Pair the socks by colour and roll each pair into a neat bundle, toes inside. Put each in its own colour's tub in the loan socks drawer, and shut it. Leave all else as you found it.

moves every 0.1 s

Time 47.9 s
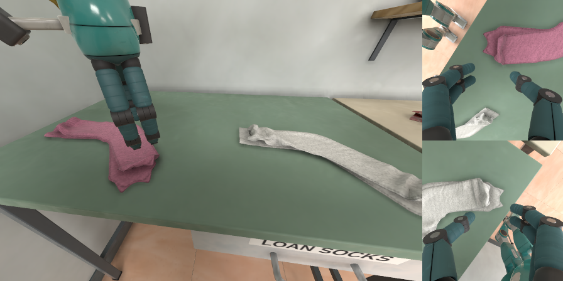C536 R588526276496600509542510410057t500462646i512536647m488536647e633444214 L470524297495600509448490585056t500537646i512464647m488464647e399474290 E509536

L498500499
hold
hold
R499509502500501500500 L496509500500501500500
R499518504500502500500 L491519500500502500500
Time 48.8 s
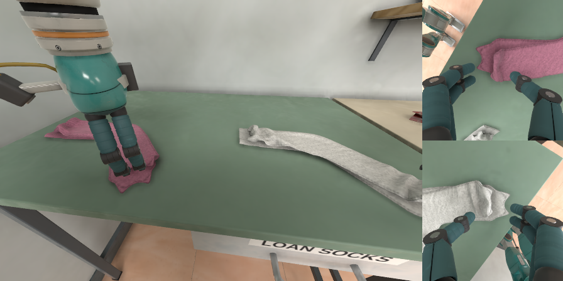C536 R587539279496600509537510408057t500462646i512536647m488536647e633450222 L463537296495600508452490587056t500537646i512464647m488464647e391479283 E509536

R499522503 L493523500
R500516502 L498517502
R500513501 L500512502
R500510501 L500509501
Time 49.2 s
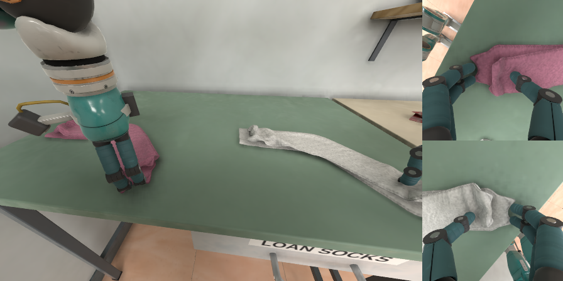C536 R587548280496600509536510407057t500462646i512536647m488536647e633455225 L460547297495599509454490588056t500537646i512464647m488464647e390483281 E509536

R500505501 L500505500
hold
L500501500
hold
R500503501501500500500t500502500i500498500m500498500 Lt500498500i500502500m500502500
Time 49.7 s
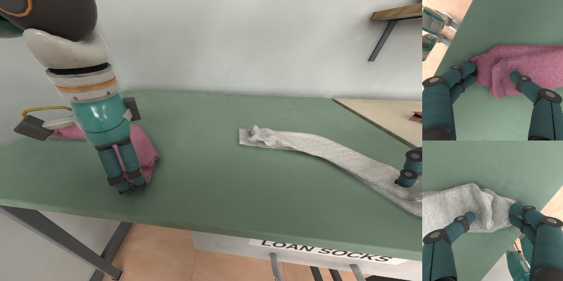C536 R587549280496600508536509407057t500462646i512536646m488536646e632455226 L460548297495600509454490588056t500537646i512464647m488464647e390484281 E509536

Rt500505500i500495500m500495500 L499502501t500495500i500505500m500505500
R499502503t500505500 L499503503t500495500
R498502504t500505499 L498503504t500495500i500505500m500505500
R498502505t500506499i500495500m500495500 L498503505t500495500i500505500m500505500
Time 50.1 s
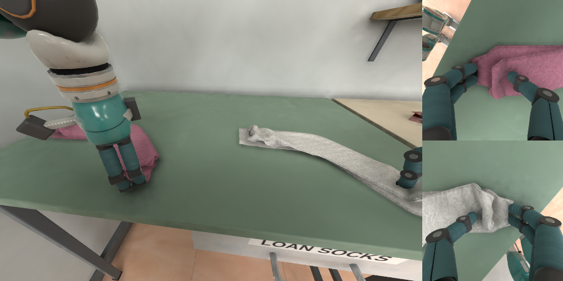C536 R586549281497600508536509407048t500468645i512533646m488533646e632455227 L460549298496600508454491588047t500532646i512468646m488468647e390484281 E509536

R499502505t500505500 L497503505t500494500i500505500m500505500
R499502504t500504500i500495500m500496500 L497503504t500494499m500505500
R499502504t500504500i500496500m500496500 L497503504t500494499i500504500m500505500
R498502505t500505500i500496500m500496500 L497503504t500494499i500504500m500505500
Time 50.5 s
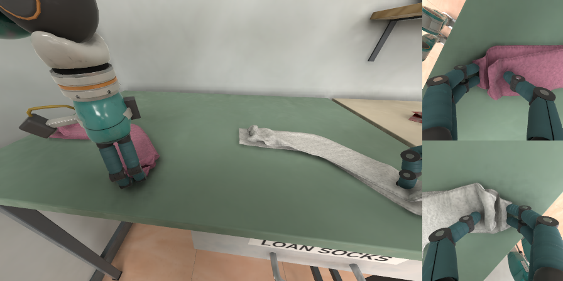C536 R586550282497600508536509407040t500473645i512529646m488530646e632456228 L459549299496600508454491588037t500526645i512471646m488472646e389484281 E509536

R498502505i500496500 L498503505t500496500i500504500m500505500
R498502505t500504501i500496501m500496501 L498503505t500496500i500504500m500504500
R499502504t500504501i500496501m500496501 L497502504t500496501i500504501m500504501
R499502504t500505500i500496501 L497502504t500496501i500504501m500504501
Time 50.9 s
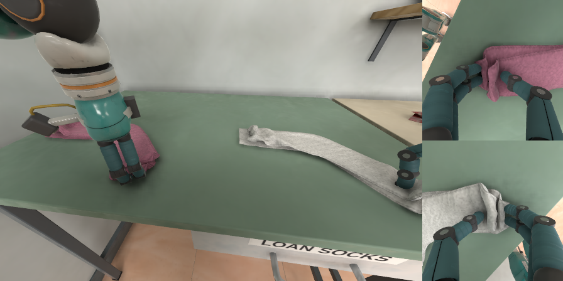C536 R586549283497600509536509407032t500477646i512526646m488527646e632456229 L459549300496600508454491588029t500521645i512474646m488476646e389483281 E509536

R499502504t500506499i500495500m500496500 L498502504t500496500i500504500m500504500
R498503504t500506499i500495500m500495500 L498503505t500495500i500504500m500505500
R498503505t500505500i500495500e498499505 L497503505t500494500i500505500m500505500
R499502504t500504500i500495500m500496500 L497503504t500495500m500505500
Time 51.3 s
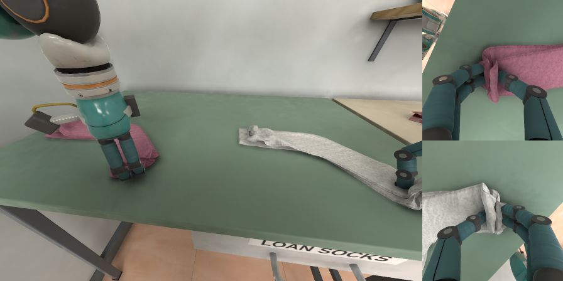C536 R585550285497600509536510407020t500484645i512520646m488522646e631456231 L458549301496600509454490588017t500515645i512479646m488482646e389483281 E509536

R499502504t500504500i500496500m500496500 L498503504t500495500i500504500m500505500
R499502504t500504500i500495500 L498503504t500495500i500504500m500505500
R499502504t500504500i500496500m500496500 L498502504t500496500m500505500
R499502504t500504501i500496501m500497501 L498502503t500496500i500504500m500505500
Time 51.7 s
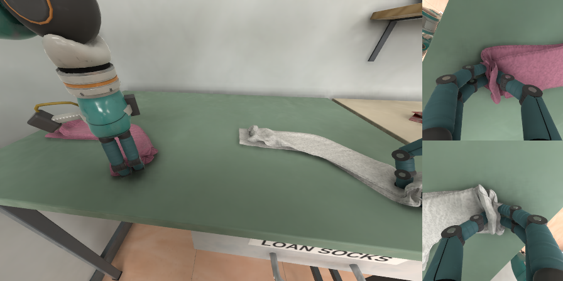C536 R585550286496600509536510407010t500490645i512515646m488519646e631456232 L458549303495599509454490588007t500509645i512483646m488486647e388483281 E509536

R498497504497500499500t500503501i500496501m500497501 L498497504497500499500t500496500i500504500m500505500
R498490504494500498500t500503501i500495500m500497501 L497489505493500497500t500496501m500505500
R497483509490499496500t500505500i500494499m500495500 L495481509490499495500t500496500i500504500m500506499
R494479514486498494500t500506500i500493500m500494500 L493478514488498493500t500495500i500505500m500506499
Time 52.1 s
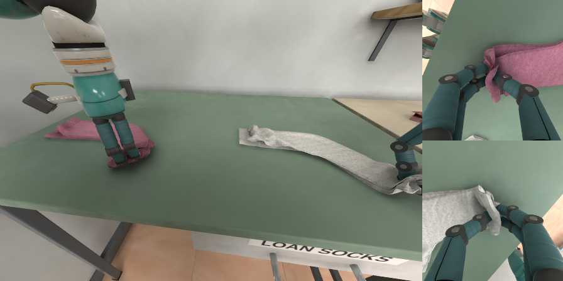C536 R584545289501600498537498407004t500493646i512512647m488515647e628456237 L456543305501600498452502588003t500507646i512485647m488489647e387480280 E509536

R491480521484498494500t500506500i500494500m500494500 L490481520485498492500t500494499m500507499
R490484526483498493500t500506499i500493499m500494499 L487486526484498491500t500498499i500505500m500507499
R490493527482498493500t500502498i500490498m500493499 L487493527484498491500i500506500m500508499
R490502526482498493500t500502498i500495498m500492499 L488501525484498491500i500507499m500503498
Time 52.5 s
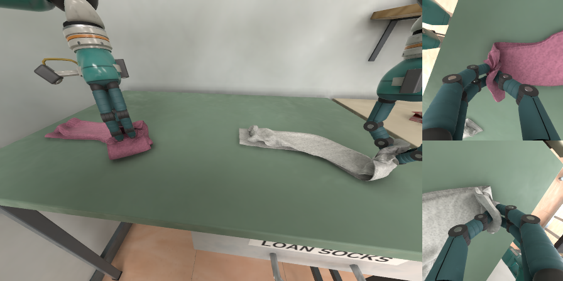C536 R580539299511595472538470413001t500493647i512510649m488512648e616457255 L451538315515595474452530583001t500508647i512488648m488491649e387477280 E509536

R491509524483498492500i500495498 L489509522484499491500i500507499
R492514522484499492500m500492499 L489515520484499491500i500508499
R493516518486499493500m500491499 L490517516487498492500i500508499
R494515513489499495500 L492516513490499494500i500509498
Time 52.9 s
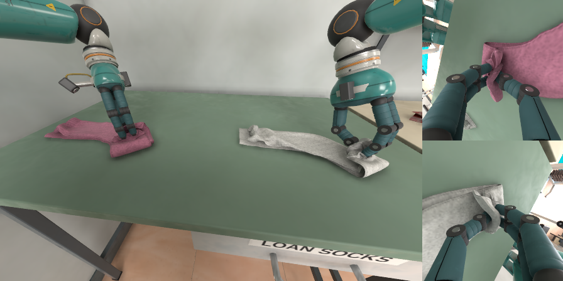C536 R576545307522585451536447423000t500492647i512510648m488509649e596467272 L447543323528585455456553572001t500509647i512491649m488491647e394483284 E509536

R496509508494500497500t500511495i500490496m500490495 L495510508494500497500t500490495i500509495m500507497
Rt500522488i500481491m500482490 Lt500479489i500517491m500516493
Rt500531480i500474486m500475485 L500501500t500470481i500525486m500523488
Rt500531480i500474486m500474485 Lt500469480i500527485m500523487
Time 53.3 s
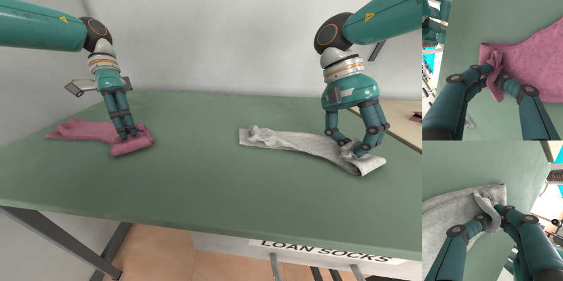C536 R576546309523582448535443425000t500493646i512508648m488508648e590470275 L446545324529582452458557571000t500507646i512491648m488493647e398485286 E509536

Lm500522488
hold
R500501500
R500501500 L499501500
hold
R500501501
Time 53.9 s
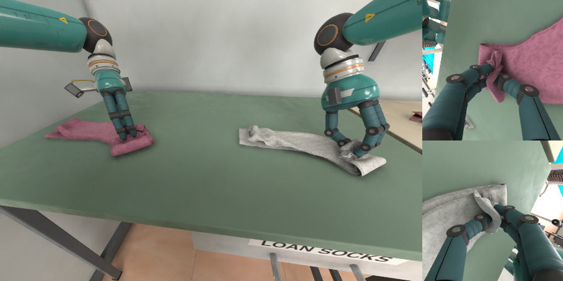C536 R576546309523583449535444425000t500494646i512507647m488508648e590470275 L446545324529583452457556571000t500507646i512491648m488493646e398486286 E509536

hold
hold
R499500502501499500500 L499500502501500501500i500526486
R498499504502499501500t500524485i500480489m500479488 L498499504502500501500t500477485i500521489m500517491
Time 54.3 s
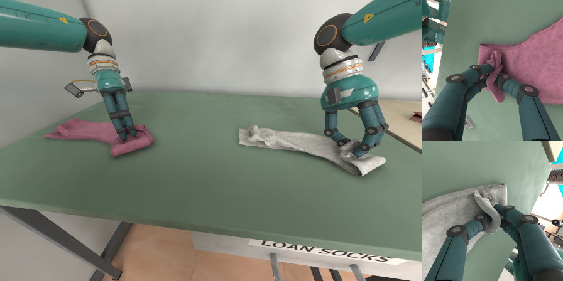C536 R576547309524583449535444425000t500494646i512507647m488508648e589470275 L446545324529583452457556571000t500507646i512491648m488493646e398485286 E509536

R497499505503500502500t500505495i500497496m500496495 L497499505503500501500t500495495i500504495m500502497
R498499505504501502500t500486499i500513499m500512498 L497499505503500502500t500514499i500489498m500487500
R499498504504500502500t500481500i500516499m500516499 L498499504504500503500t500518500i500484499m500483500
R499497504505500502500t500479501i500518500m500517500 L498497503504500503500t500520501i500483500m500482501
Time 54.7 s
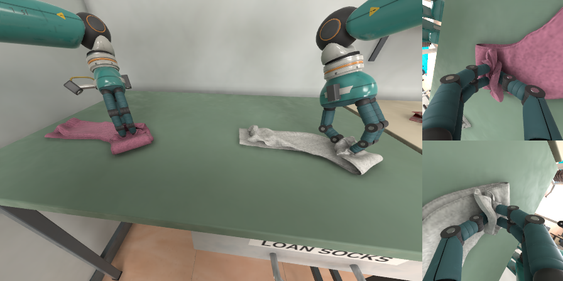C536 R575546311521586454536449422013t500485645i512515646m488515646e591469275 L445545327526586456455551573014t500516645i512485646m488485646e397484286 E509536

R499492502506500502500t500488501i500510501m500510501 L499491502505500503500t500511501i500490501m500490501
R500484499507500503500t500497500i500504500m500503500 L500484500507500504500t500503500i500497500m500497500
R501476497510500505500i500499500 L502476498510500506500
R501473495512500506500i500499500 L504473496512500507500i500501500m500501500
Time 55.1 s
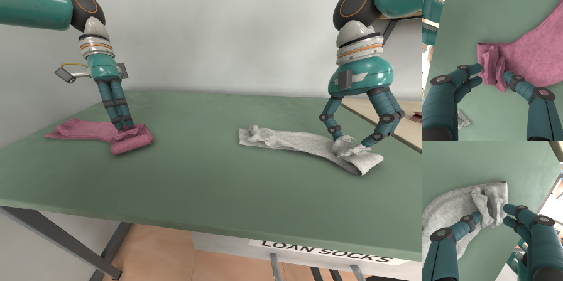C536 R575540312517592464539460417034t500474645i512525646m488525646e599462270 L445538327520592466452539579033t500526645i512475646m488475646e393479284 E509536

R502476492513500506500 L506476494513500507500
R502483489514501506500e532480473 L507481492513500507500
R501488487514501507500e530483470 L509486491513501508500
R502489485514501507500 L510489490513501508500
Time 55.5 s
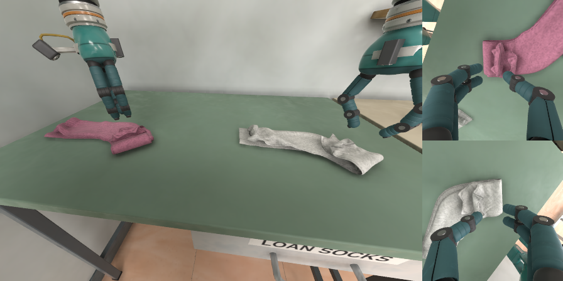C536 R575531308507598484541483410033t500475645i512524647m488525646e613454259 L447530324509599485449517585032t500526645i512476646m488476646e388472282 E509536

R502489485514501506500 L511489489513501507500
R502493483513501506500 L511493487512501507500
R501493486512501506500 L510493490511501507500
R501494489509501504500 L508494493509501505500
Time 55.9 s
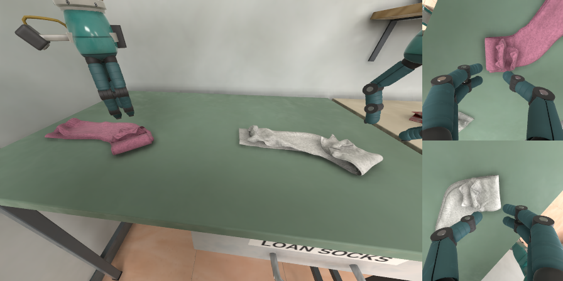C536 R575527301498600505540505408033t500475645i512524647m488525646e624450244 L452526320497600505450494586032t500526645i512476646m488476646e388469282 E509536

R500497494505500502500 L504497496
L501499499501500501500
hold
hold
